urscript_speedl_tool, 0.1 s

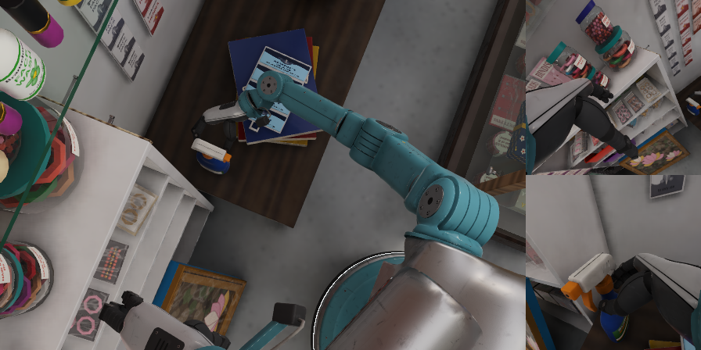R -120 1373 247, -26 61 -75, -94 1 33, 36, tips 15 21 124, 21 72 125, 4 73 125. L -99 673 -76, 0 100 0, 92 0 -38, 96, tips 15 12 123, 21 -106 124, 4 -106 125. Camera 1525, 0 99 13, 100 0 0

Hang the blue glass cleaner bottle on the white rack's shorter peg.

speedl(in_tool([0.017, 0.000, 0.026, 0.00, 0.00, 0.00]), a=5) # right
rq_move(157) # right
set_thumb([0.000, 0.000, 0.000]) # right
set_index([0.000, 0.000, 0.000]) # right
set_middle([0.000, 0.000, 0.000]) # right
speedl(in_tool([0.000, 0.000, 0.000, 0.00, 0.00, 0.00]), a=5) # left
rq_move(0) # left
set_thumb([0.000, 0.000, 0.000]) # left
set_index([0.000, 0.000, 0.000]) # left
set_middle([0.000, 0.000, 0.000]) # left
